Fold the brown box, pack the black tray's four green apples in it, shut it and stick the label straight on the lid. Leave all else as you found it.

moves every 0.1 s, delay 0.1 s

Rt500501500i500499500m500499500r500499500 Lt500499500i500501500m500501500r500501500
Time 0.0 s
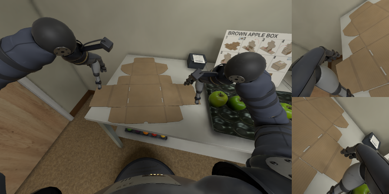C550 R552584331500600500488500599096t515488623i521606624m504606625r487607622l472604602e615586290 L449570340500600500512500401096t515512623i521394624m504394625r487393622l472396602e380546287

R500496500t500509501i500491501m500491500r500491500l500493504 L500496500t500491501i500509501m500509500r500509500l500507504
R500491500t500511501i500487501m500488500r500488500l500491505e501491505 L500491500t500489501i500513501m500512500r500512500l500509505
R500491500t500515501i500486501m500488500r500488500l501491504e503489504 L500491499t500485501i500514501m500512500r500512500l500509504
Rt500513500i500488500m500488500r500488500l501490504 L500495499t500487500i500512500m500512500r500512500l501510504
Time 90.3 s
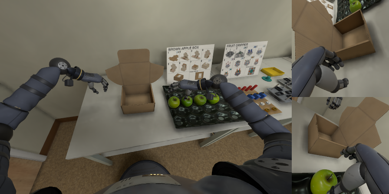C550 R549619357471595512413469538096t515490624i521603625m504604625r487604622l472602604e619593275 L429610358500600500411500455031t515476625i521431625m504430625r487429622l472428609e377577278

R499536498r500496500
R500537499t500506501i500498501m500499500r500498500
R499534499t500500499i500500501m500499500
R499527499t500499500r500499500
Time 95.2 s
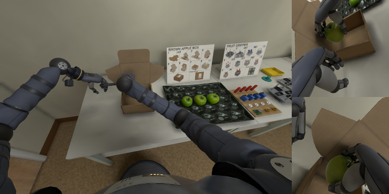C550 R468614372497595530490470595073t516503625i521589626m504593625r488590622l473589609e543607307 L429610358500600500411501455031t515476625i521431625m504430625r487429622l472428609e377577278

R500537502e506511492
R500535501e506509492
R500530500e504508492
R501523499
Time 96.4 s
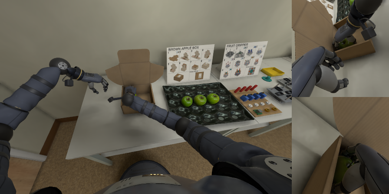C550 R468639372497595530490469595077t516500625i521591626m504594626r487591622l473589609e545613300 L429610358500600500411500455031t515476625i521431625m504430625r487429622l472428609e377577278

Rr500502500
Rm500502500
R500498500m500503500
R500488500
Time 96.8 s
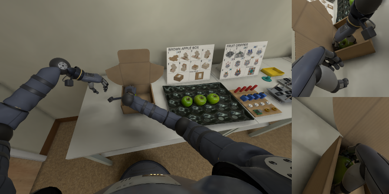C550 R468639372497595530490470595079t516500625i521593626m504595626r487593622l473592608e545613301 L429610358500600500411500455031t515476625i521431625m504430625r487429622l472428609e377577278

R500475500
R500464501
R501458500e498487513
R506453499e501485515
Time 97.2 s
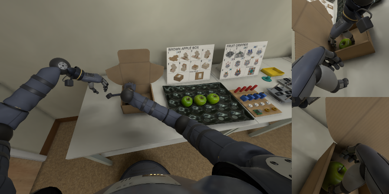C550 R468627373497595530490469595080t516499625i521593626m504597626r487593622l473593608e544609304 L429610358500600500411500455031t515476625i521431625m504430625r487429622l472428609e377577278

R514454499500501500500t500496500i500506500m500503499r500507500l500507497e505487513
R530469497499502500500t499494500i500507500m500504500r500508500l500508496e518495507
R545485495499503500500t499494500i500507500r500507500l499507497e533503499
R553495494500503500500e541508493
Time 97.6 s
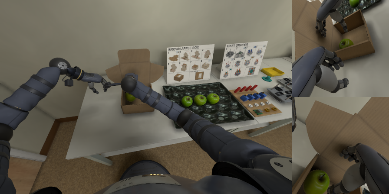C550 R478610372497595530492470595090t515495625i521599626m504600625r487600622l473598606e552607307 L429610358501600500411501455031t515476625i521431625m504430625r487429622l472428609e377577278

R554499493500503500500e543508490
R553500493e543506488
R552499494500503500500t500499500e543503487
R553500494500503500500
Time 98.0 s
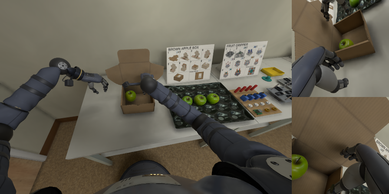C550 R501609369498595531495469595093t515493625i521601626m504601626r487602622l472601604e572610302 L429610358500600500411501455031t515476625i521431625m504430625r487429622l472428609e377577278

R554500494499503499500
R554500494499503499500
R553499494500503500500
R552499494500503500500e544490476
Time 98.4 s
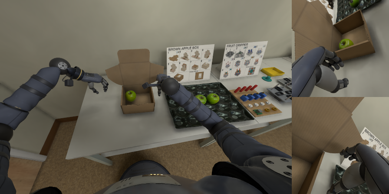C550 R525609366500595530500470595094t515492624i521601626m504601626r487602622l472601604e591609293 L429610358500600500411501455031t515476625i521431625m504430625r487429622l472428609e377577278

R553499494500503500500
R553500494500503500500
R553502494500503500500
R551508494
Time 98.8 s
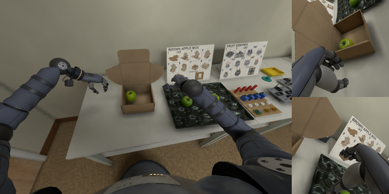C550 R549609363501595531504469595094t515492624i521601626m504601626r487602622l472601604e610602279 L429610358500600500411501455031t515476625i521431625m504430625r487429622l472428609e377577278

R548516494499502500500
R540520495
R529519497500500499500e521482475
R515511498
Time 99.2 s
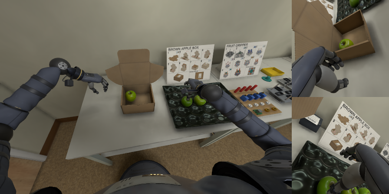C550 R568616361501595530506470595094t515492624i521601626m504601626r487602622l472601604e622593265 L429610358500600500411501455031t515476625i521431625m504430625r487429622l472428609e377577278

R504503499
R500500500
hold
R500503500t500503500i500497500m500497500r500496500l500497502
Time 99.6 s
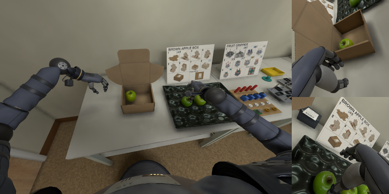C550 R570618360502595530505470595094t515492624i521601626m504601626r487602622l472601604e624592264 L429610358500600500411500455031t515476625i521431625m504430625r487429622l472428609e377577278

R501515500t500504500i500496500m500496500
R501529500r500495500l501497502
R500538500501500500500i500497499m500496499r500496500
R500540500i500496499m500496499l500498501
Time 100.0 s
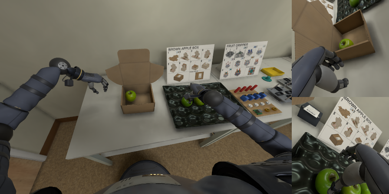C550 R571626361502595530505470595087t515495624i521597626m504598626r487597622l472598606e621597261 L429610358500600500411500455031t515476625i521431625m504430625r487429622l472428609e377577278

R500536500i500497500m500497500r500498500
R500529499t500499499
R500516499t500508501i500495501m500497500
R500505500t500502500i500499500m500499500
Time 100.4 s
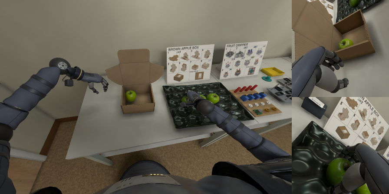C550 R571641360502595531506469595083t515496624i521594626m504595625r487595622l472596607e618602258 L429610358500600500411500455031t515476625i521431625m504430625r487429622l472428609e377577278

Rt500509501i500495500m500497500r500494500l501495502
Rt501511501i500495500m500497500
Rt501517501i500492500m500495500
Rt501518501i500493501m500495500
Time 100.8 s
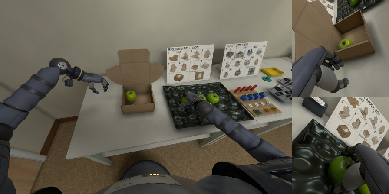C550 R571641361502595531506469595075t515501625i521589626m504593625r487590622l473591608e618603258 L429610358500600500411501455031t515476625i521431625m504430625r487429622l472428609e377577278

Rt500519500i499491500m500493500r500496500l500497501
Rt500515499i499490500m500492500r500495500l500496501
Rr500497500
Rt499515499
